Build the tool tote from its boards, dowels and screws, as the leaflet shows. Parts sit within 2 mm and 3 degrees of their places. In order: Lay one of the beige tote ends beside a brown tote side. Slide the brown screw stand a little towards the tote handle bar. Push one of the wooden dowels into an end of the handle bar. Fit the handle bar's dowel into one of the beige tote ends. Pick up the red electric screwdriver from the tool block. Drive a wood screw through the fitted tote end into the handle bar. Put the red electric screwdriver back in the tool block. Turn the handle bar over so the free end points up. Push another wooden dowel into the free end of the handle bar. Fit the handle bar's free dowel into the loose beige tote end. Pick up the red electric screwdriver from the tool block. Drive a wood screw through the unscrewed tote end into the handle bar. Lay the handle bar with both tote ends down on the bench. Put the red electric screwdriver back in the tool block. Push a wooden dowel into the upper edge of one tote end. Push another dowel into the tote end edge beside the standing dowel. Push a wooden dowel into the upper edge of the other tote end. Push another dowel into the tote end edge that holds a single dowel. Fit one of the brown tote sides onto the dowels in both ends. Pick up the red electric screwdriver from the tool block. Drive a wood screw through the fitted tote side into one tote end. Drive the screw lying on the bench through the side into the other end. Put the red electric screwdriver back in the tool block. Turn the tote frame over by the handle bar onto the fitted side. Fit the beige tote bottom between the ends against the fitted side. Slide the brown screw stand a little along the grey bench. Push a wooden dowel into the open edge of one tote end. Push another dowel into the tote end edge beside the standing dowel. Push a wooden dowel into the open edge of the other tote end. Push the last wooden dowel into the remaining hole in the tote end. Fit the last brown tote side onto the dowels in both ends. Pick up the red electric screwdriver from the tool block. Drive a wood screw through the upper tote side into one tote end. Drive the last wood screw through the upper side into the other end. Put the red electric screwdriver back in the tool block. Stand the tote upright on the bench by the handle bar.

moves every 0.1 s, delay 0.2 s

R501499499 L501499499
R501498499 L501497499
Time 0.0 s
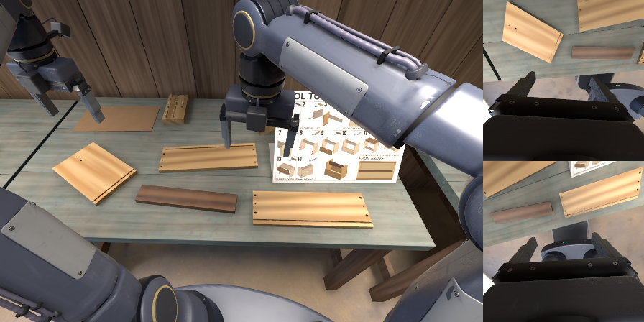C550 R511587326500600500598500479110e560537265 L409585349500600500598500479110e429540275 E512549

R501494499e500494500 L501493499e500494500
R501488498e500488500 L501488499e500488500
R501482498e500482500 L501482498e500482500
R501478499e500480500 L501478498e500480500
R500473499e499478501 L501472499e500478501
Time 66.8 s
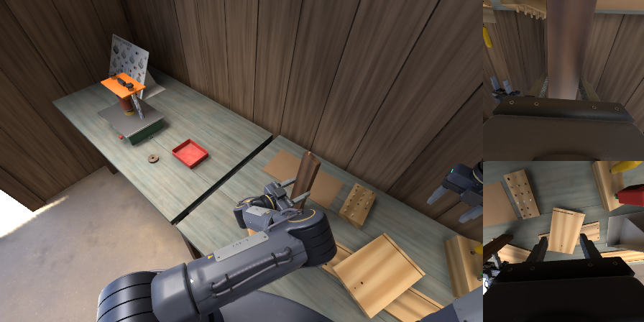C550 R643638315500600500573500431064e598547261 L558671361588499548452500588060e536613290 E512549

R552510469500488500503
R553510468500487500500
R551510469500487499500
R546509472501487499500
R538509476500488499503
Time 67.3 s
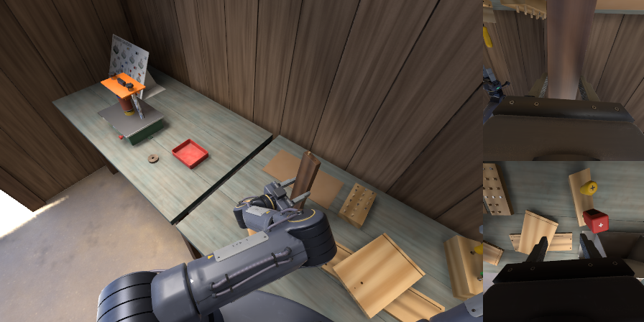C550 R672644298500600500587500450064e611557261 L558671361588499548452500588060e536613290 E512549

R524511485500492499500
R509513494500496499500
R501509498
hold
hold
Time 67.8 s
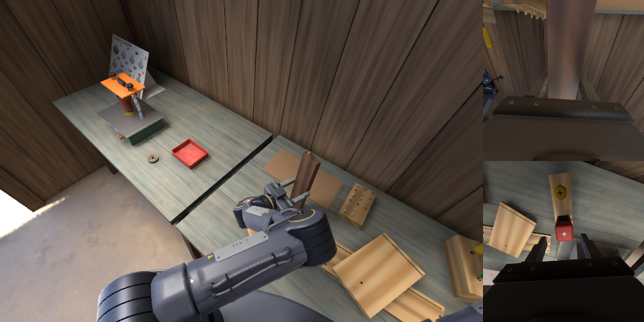C550 R686651290500600500593500463067e618564260 L558671361588499548452500588060e535613290 E512549

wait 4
R499499500
hold
R499499500
hold
hold
R499510499
R499523499
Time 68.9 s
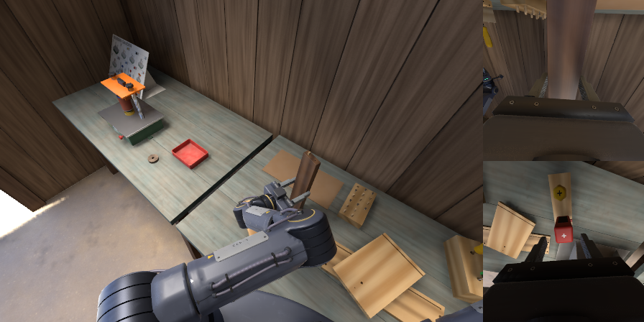C550 R686651290501600500593499463067e618564260 L558671361588499548452500588060e535613290 E512549

R499534499500500501500
R499538499501501501500
R499536499
R499531499
R499524500
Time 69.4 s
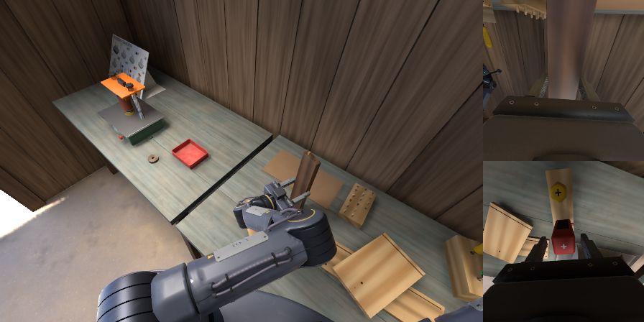C550 R686666290500600501593501463067e622571263 L558671361588499548452500588060e535613290 E512549

R499517499500500500500
R499508499
hold
hold
R499499499500500500460
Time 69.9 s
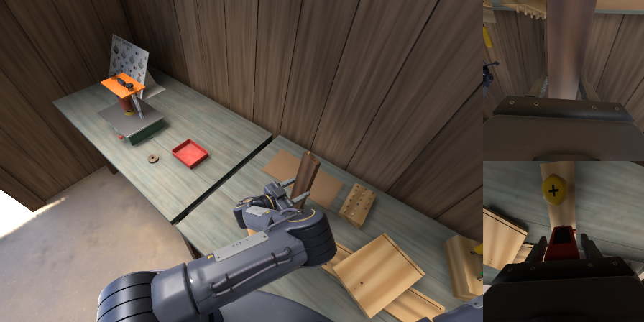C550 R686676290499600501593501463067e625575264 L558671361588499548452500588060e535613290 E512549

R499499499500500500460
R499499500500500500460
R499498500500500500460
R498498499500500500460
R498499499500500500490
R499499499500500500490
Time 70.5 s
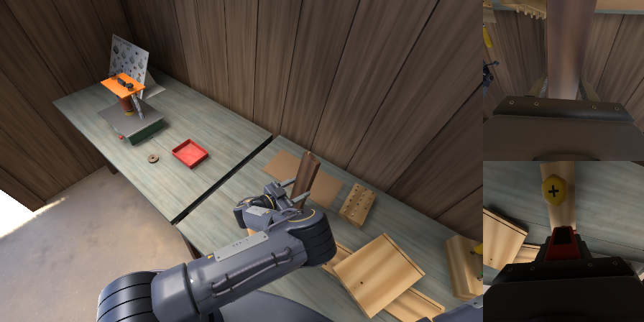C550 R686676290499600500593501463042e625575264 L558671361588499548452500588060e535613290 E512549

R499499499500500500490
hold
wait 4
R499487499
R499475499
R499465499
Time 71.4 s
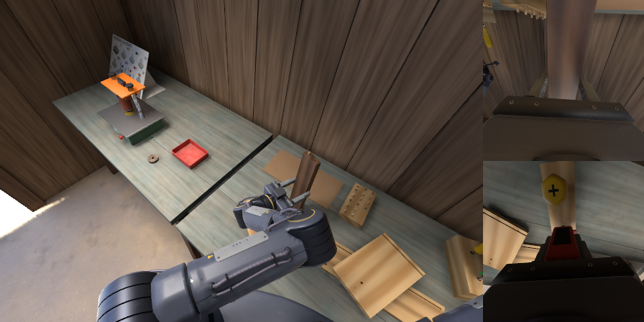C550 R686675290499600501593501463042e624575263 L558671361588499548452500588060e535613290 E512549

R499462499
R499462500
R498463501
R496467505
R492472511
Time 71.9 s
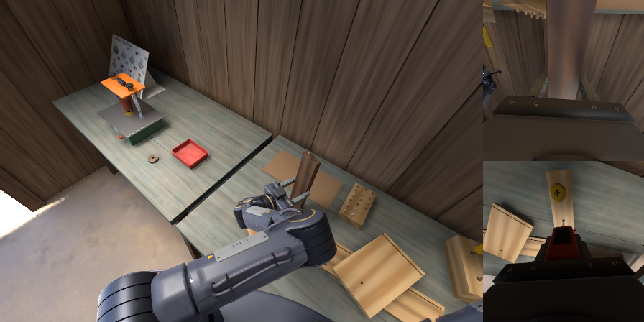C550 R686656290499600500593501463042e620567261 L558671361588499548452500588060e535613290 E512549

R486478523
R479482533501500499500
R473486544
R468488552
R466493555
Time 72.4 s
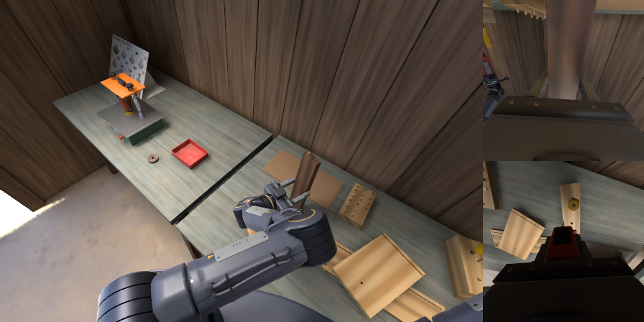C550 R678646304500600501593500462042e614562265 L558671361588499548452500588060e535613290 E512549

R466496554501500499500
R468498551
R473499543
R477501536501499500500
R478502534
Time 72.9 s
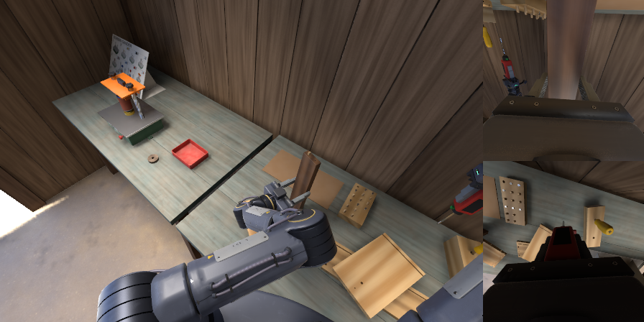C550 R662644332501600502593500462042e608564277 L558671361588499548452500588060e536613290 E512549

R475505539
R471508546501500499500
R468512551
R468514552
R471518547501500500500
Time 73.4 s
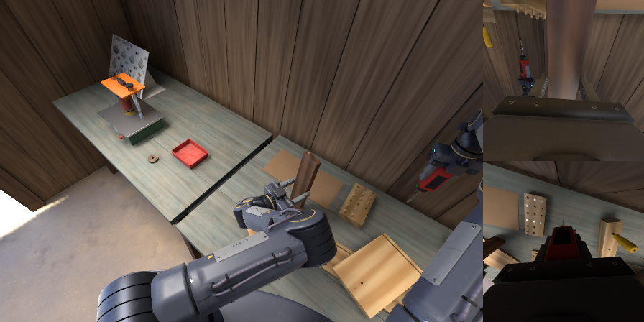C550 R648649355502600503593499463042e603572290 L558671361588499548452500588060e536613290 E512549

R477519538502500499500
R485519522
R492517509
R498509501
hold
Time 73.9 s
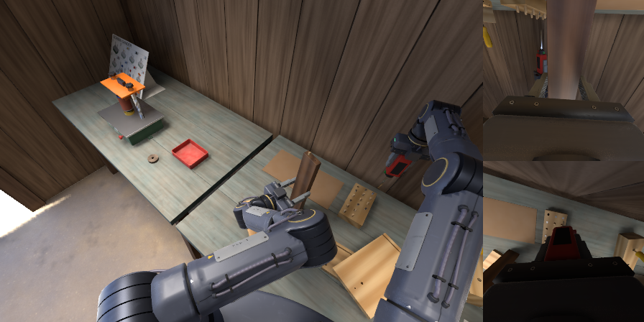C550 R638659372503600504593499463042e599585301 L558671360588499548452500588060e536613289 E512549

hold
R499498498
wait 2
R499505499
R499513499
R499515499
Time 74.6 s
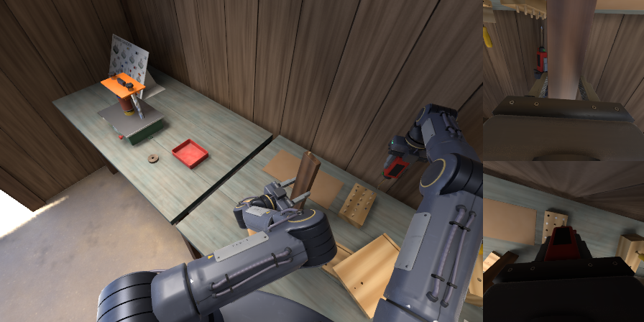C550 R638661372503600505593499463042e599586302 L558671361588499548452500588060e536613290 E512549

R499511499
R499508499
R499506499500501500500
R498502499500507500500
R498502499500514500500
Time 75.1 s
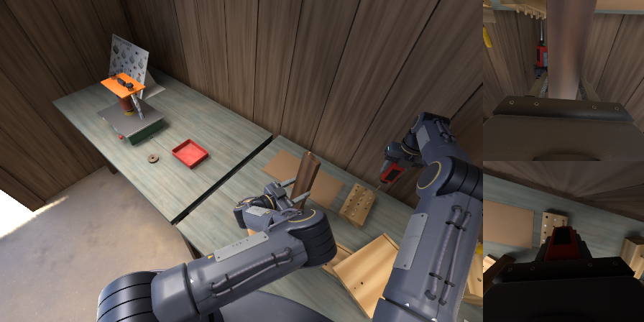C550 R639668372502600504593499463042e600589303 L558671361588499548452500588060e536613290 E512549

R499501499500522501500
R499500498500528501500
R499500498501535502500
R499500499501539502500
R499500499501542502500
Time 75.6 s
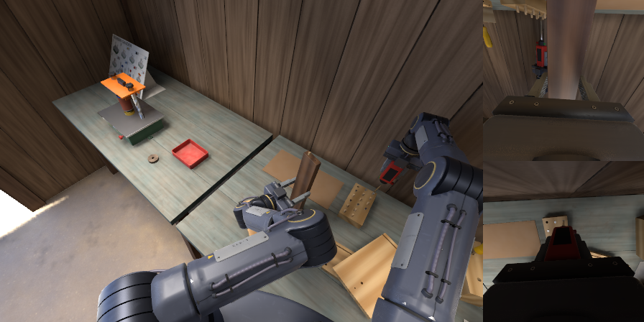C550 R639668372503600504569501428042e599589304 L558671361588499548452500588060e536613290 E512549

R499500499501542501500
R499500498501542501500
R498500498501540502500
R498500499501534502500
R499500499500529501500
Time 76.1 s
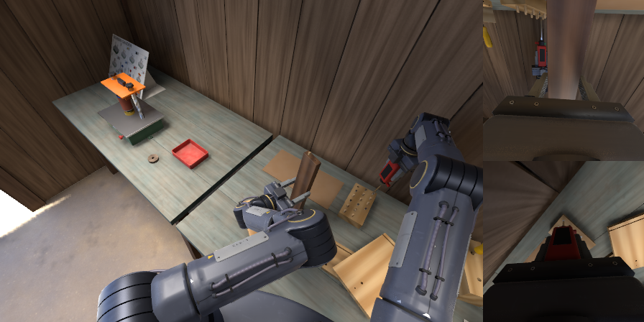C550 R639668372503600504500504400042e597588305 L558671361588499548452500588060e536613290 E512549

R499500499500520500500
R499500499500513500500
R499500499
R499500499500502500500
R499498499
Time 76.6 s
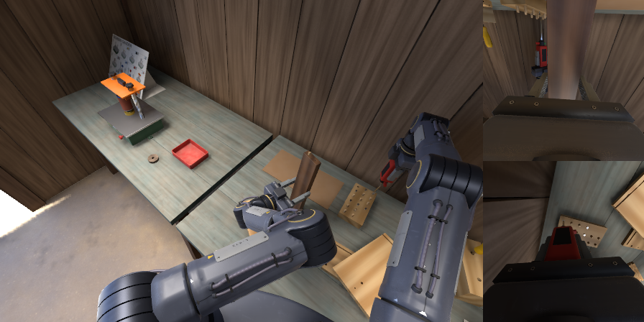C550 R639668372503600504466504406042e596589305 L558671361588499548452500588060e536613290 E512549

R499496499
R499494499
R499491499
R498489499
R498488499
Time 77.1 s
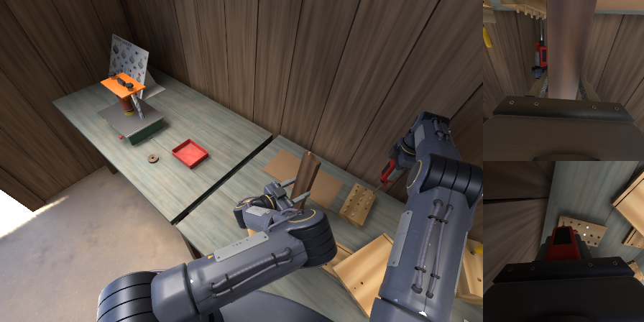C550 R639667371503600503466504406042e596588305 L558671360588499548452500588060e536613290 E512549

R499487499
R499487499
R499487500
R498489500
R499493499
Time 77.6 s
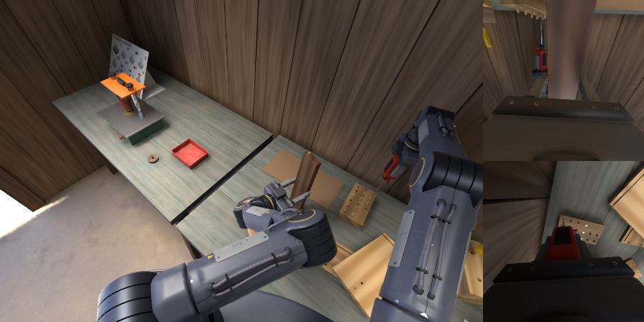C550 R639661372503600504466504406042e595586304 L558671360588499548452500588060e536613290 E512549

R499496498
hold
hold
hold
R498487500 L498491499
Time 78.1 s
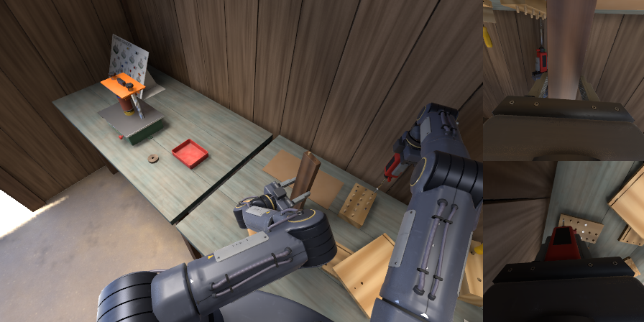C550 R639660371503600504466504406042e595586304 L558671360588499548452500588060e536613290 E512549

R497476500501498500500 L498481499498500500500
R491474499500492500500 L496477500492500497500
R485481499499486500500 L493483501485500494500
R481490500499483500500 L490492504479499492500
R480494501500481500500 L488497504475499490500
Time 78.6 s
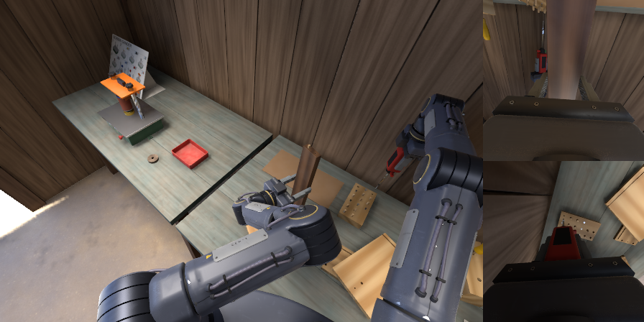C550 R636652372502600503476504403042e594581303 L557664361588502548452512587060e535605290 E512549

R480497500500482499500 L488500503474499489500
R478497500499482499500 L489500502474499489500
R476497500499482500500 L489499502474498489500
R476497501499482500500 L489499502474498489500
R477497501500483500500 L489499501474499488500
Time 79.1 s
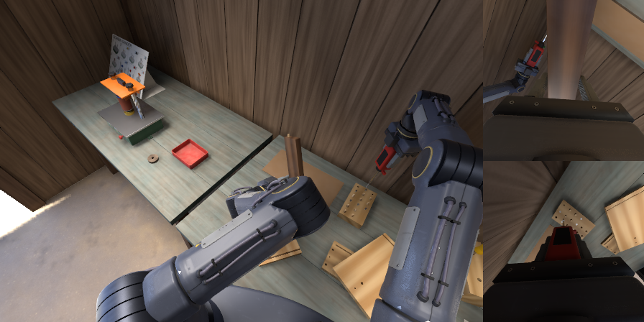C550 R626651372502600503508503400042e590576302 L552664362588507548457556571060e529596298 E512549

R476497501500484500500 L489498501474499488500
R476497500499484500500 L489497500474498488500
R474496501499483500500 L490497500474498488500
R473496501499482500500 L490497500474499488500
R472497501500482500500 L489497500475499488500
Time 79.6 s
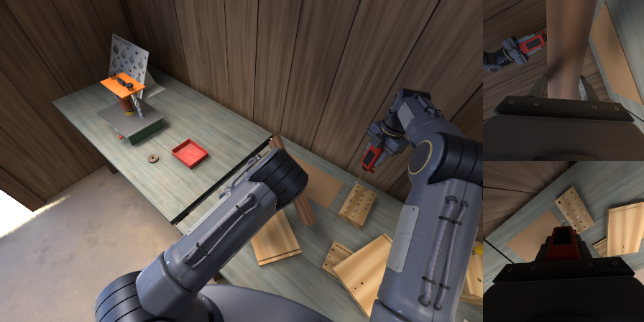C550 R613650374501600502541502409042e585571301 L546663363588512546473592528060e517587309 E512549

R473497501500482500500 L489496499475499487500
R474497501500483500500 L490496499475499487500
R477497501499484500500 L490496499474499487500
R478497501499484500500 L490495499474499487500
R477497500500483500500 L489495499474500487500e480496512
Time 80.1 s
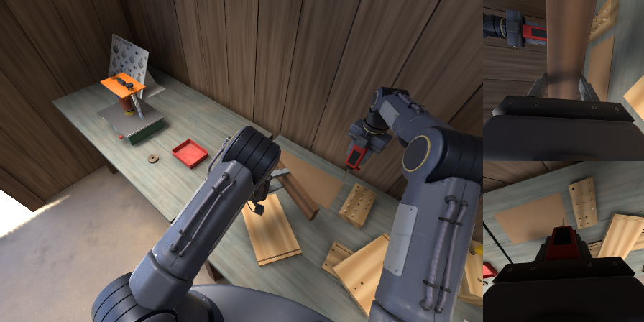C550 R600650375500600502566501425042e581568300 L542662364590512542494599485060e507582316 E512549

R476497500500483500500 L489495499474500488500
R475496501500483500500 L488494499475500488500
R473497501499482500500 L488494499474500487500
R474497501500482500500 L488495499474501487500
R475497501500482500500 L487494499474501487500
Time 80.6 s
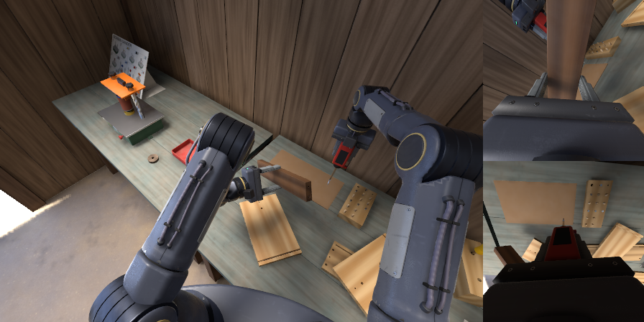C550 R587649376500600501588500452042e577566300 L536660363593510537517575437060e493579324 E512549

R477497501500482500500 L486494498474501487500
R478497500499483500500 L486495498475502488500e482501508
R481498500499484500500 L485496498474502488500
R481498500500483500500 L484496498474502488500
R480497501500482501500 L485498497477502490500
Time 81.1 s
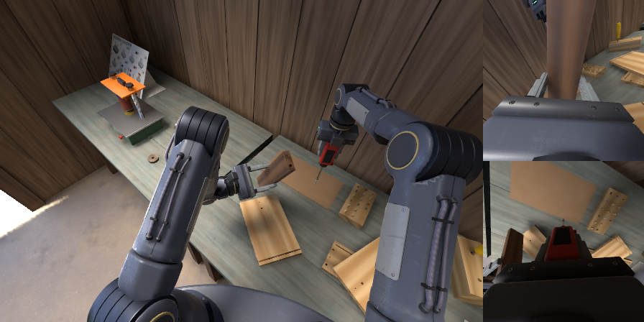C550 R575648377500600500599500483042e573566301 L528658363595504531528531409060e482579328 E512549

R481497500500481501500 L487501497481503492500
R485498500500484500500 L492508498489502495500
R490498500500489500500 L497514499496501498500
R495498499500494500500 L500510499499500499500
hold
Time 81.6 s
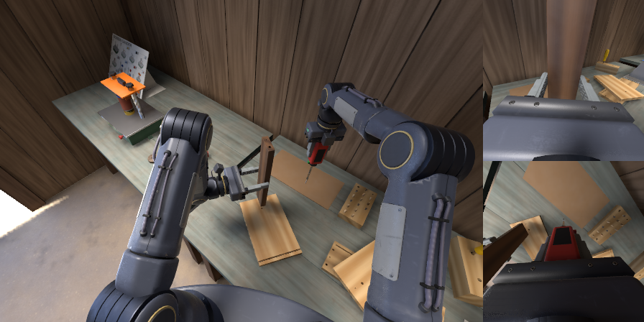C550 R567648377500600500599501512042e571566302 L523661362596501527527501404060e475584333 E512549

R500497498
L500499498
hold
L500499499
hold
hold
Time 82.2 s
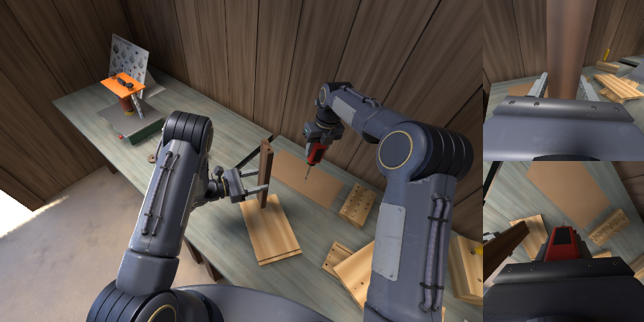C550 R566648377500600500599500514042e571566302 L523662362596501527527500404060e475585333 E512549

R500499498
R501499498 L501499499
hold
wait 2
L500503499500499500500
L500508498
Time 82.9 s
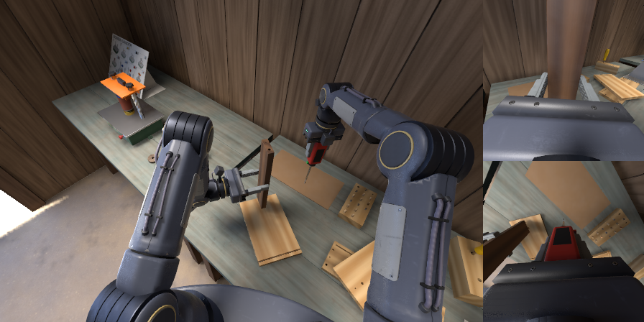C550 R567648377500600500599500514042e571566302 L524662362596501527527500404060e475585333 E512549

L500509498500499500500e505510503
L500507499500499500500
L500505499
L500504499
L500502499
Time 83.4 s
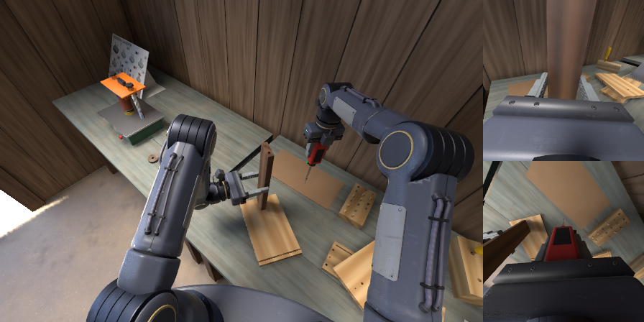C550 R567648377500600500599500514042e571566302 L524666362596501528528500404060e476589334 E512549

hold
hold
L500504499
L500508499
L500510499
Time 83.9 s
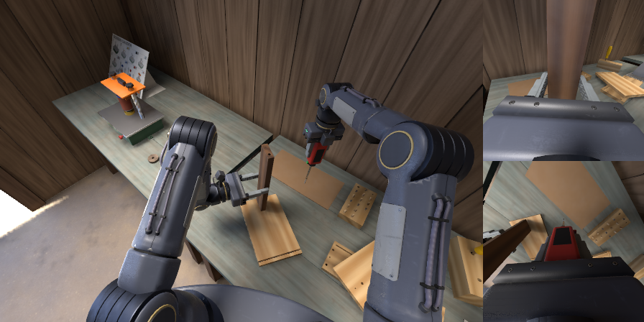C550 R567648377500600500599500514042e571566302 L524667362596501528528500404060e477589334 E512549

L500511499
L500510499
hold
hold
R508498489500502500500 L500499499
